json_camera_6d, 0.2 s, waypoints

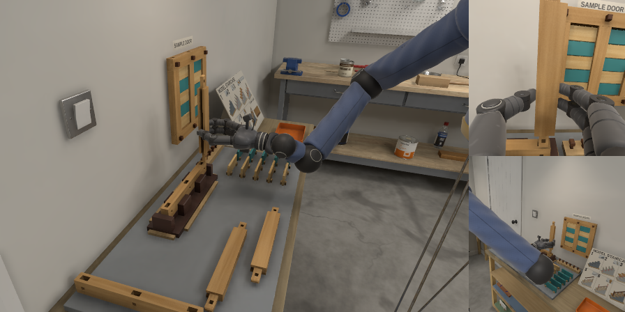R -93 -87 1045, -94 -21 28, 35 -43 83, 33, tips 0 -28 176, 15 28 178, -15 27 178. Base. Camera 637, 4 -88 -46
{"arm": {"position": [-0.093, -0.087, 1.045], "rotation": [0.051, -0.880, -0.472, 0.346, -0.428, 0.835], "gripper": 0.033, "thumb": [0.000, -0.028, 0.176], "index": [0.015, 0.028, 0.178], "middle": [-0.015, 0.027, 0.178]}, "base": [0.000, 0.000, 0.000]}

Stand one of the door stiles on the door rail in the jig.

{"arm": {"position": [-0.103, -0.079, 1.050], "rotation": [0.062, -0.879, -0.473, 0.380, -0.417, 0.825], "gripper": 0.018, "thumb": [0.000, -0.004, 0.166], "index": [0.015, 0.008, 0.172], "middle": [-0.015, 0.008, 0.171]}, "base": [0.000, 0.000, 0.000]}
